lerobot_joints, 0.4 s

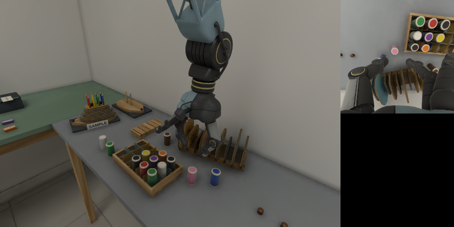R joints 18 41 5 104 -3 38 -96, 689 -156 146, -4 3 -100, 10 99 3, 46, tips 0 -36 176, 30 122 159, 0 34 178, -30 125 157. Torso joints 584. Base. Camera 291 -358 477, 72 53 -45, 60 -80 2
{"j1.pos": 18.4, "j2.pos": 40.9, "j3.pos": 5.2, "j4.pos": 103.9, "j5.pos": -3.4, "j6.pos": 38.0, "j7.pos": -95.9, "grip.pos": 30, "thumb_x.pos": 0.0, "thumb_y.pos": -36.0, "thumb_z.pos": 175.7, "index_x.pos": 30.3, "index_y.pos": 122.1, "index_z.pos": 159.4, "middle_x.pos": 0.0, "middle_y.pos": 33.5, "middle_z.pos": 178.1, "ring_x.pos": -30.3, "ring_y.pos": 125.1, "ring_z.pos": 156.5, "t1.pos": 583.6, "forward.pos": 0.0, "left.pos": 0.0, "turn_left.pos": 0.0}

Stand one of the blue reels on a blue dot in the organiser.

{"j1.pos": 22.6, "j2.pos": 48.3, "j3.pos": 7.6, "j4.pos": 92.4, "j5.pos": -9.9, "j6.pos": 46.5, "j7.pos": -110.7, "grip.pos": 30, "thumb_x.pos": 0.0, "thumb_y.pos": -36.2, "thumb_z.pos": 175.7, "index_x.pos": 30.3, "index_y.pos": 125.2, "index_z.pos": 156.4, "middle_x.pos": 0.0, "middle_y.pos": 33.6, "middle_z.pos": 178.0, "ring_x.pos": -30.3, "ring_y.pos": 125.1, "ring_z.pos": 156.7, "t1.pos": 583.6, "forward.pos": 0.1, "left.pos": 0.0, "turn_left.pos": 0.0}
